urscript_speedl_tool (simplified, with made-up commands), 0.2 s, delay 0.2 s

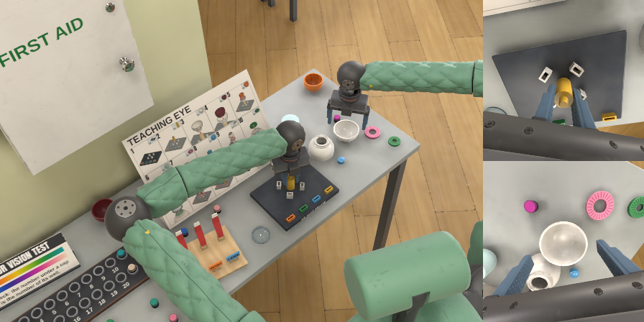R 240 1332 1201, 0 100 0, 95 0 -31, 102. L 42 1357 997, 0 100 0, 97 0 26, 25. Base. Camera 1418, -6 78 62, 100 8 0

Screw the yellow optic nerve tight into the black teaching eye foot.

right: speedl(in_tool([0.000, 0.000, 0.000, 0.00, 0.00, 0.00]), a=5)
right: rq_move(19)
left: speedl(in_tool([0.000, 0.000, 0.000, 0.00, 0.00, 0.71]), a=5)
left: rq_move(211)
set_base([0.000, 0.000, 0.00])
